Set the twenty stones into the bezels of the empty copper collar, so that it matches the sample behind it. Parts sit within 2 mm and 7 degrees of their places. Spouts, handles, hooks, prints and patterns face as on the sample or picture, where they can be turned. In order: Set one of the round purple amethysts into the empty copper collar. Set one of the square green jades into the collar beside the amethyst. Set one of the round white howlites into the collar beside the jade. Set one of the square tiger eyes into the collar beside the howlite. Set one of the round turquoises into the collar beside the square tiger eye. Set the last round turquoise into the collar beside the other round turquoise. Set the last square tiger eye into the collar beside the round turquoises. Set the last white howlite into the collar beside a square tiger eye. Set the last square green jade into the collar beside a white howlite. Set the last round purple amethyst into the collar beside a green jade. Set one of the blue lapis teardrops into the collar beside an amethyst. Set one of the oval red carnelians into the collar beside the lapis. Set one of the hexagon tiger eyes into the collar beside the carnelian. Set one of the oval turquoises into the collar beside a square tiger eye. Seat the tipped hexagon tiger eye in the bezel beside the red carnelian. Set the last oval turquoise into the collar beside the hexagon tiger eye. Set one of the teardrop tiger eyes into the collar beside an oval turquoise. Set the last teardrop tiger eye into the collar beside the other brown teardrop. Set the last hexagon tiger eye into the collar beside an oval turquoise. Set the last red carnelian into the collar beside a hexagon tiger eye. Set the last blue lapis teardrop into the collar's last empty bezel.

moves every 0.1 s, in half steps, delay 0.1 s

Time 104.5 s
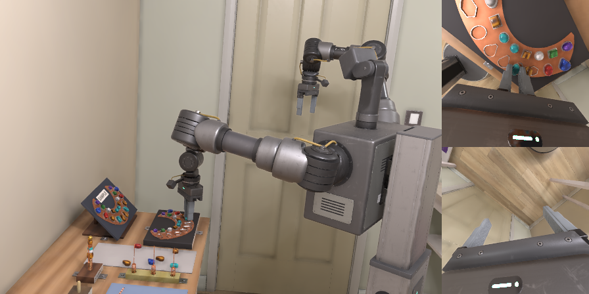C514 R600574740500600500438500421110e651508704 L485660633501600499451501587014e486567578

hold
hold
hold
L494500508
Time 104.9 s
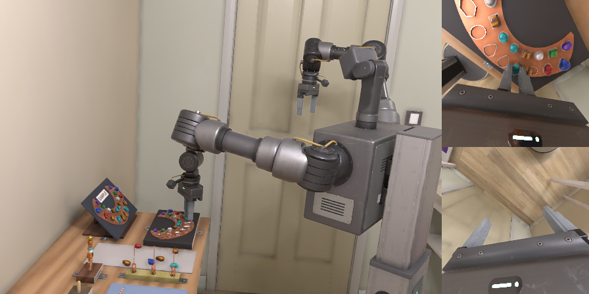C514 R600574739500600500438500421110e651508704 L485660633500600499451501587014e486567578

L494490508
L494490508504500502500
hold
hold
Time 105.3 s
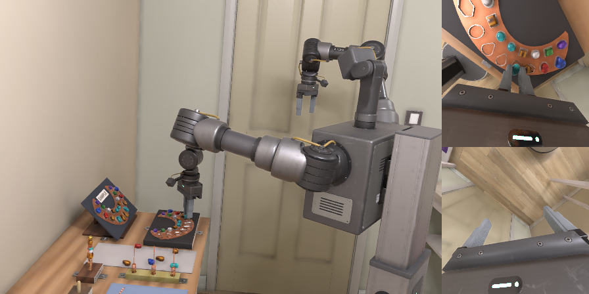C514 R599574740500600500438500421110e651508704 L484659634500600500451500587014e486566577

hold
hold
hold
L497504501
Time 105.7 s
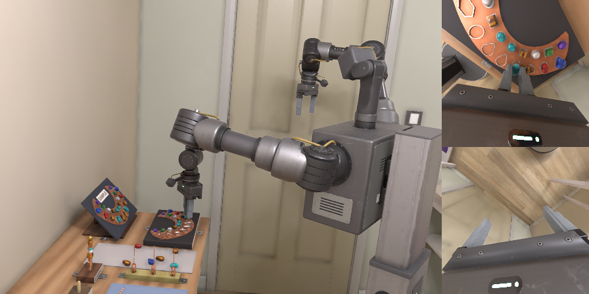C514 R599574740500600500438500421110e651508704 L484659634500600500451500587014e486566577

L498508499
L498512499
L498516499
L497520501
